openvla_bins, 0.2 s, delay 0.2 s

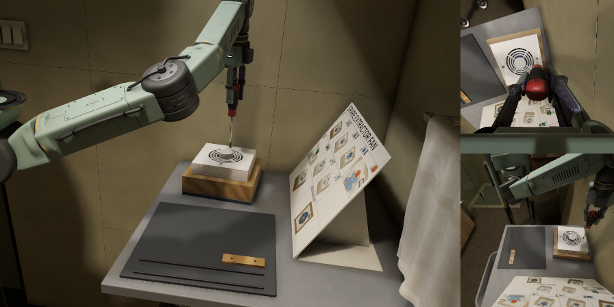R 8 -168 1055, -5 87 50, 41 -44 80, 31. Base. Camera 522, 7 -92 -39

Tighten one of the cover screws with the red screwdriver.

128 131 129 127 145 139 42 128 128 128
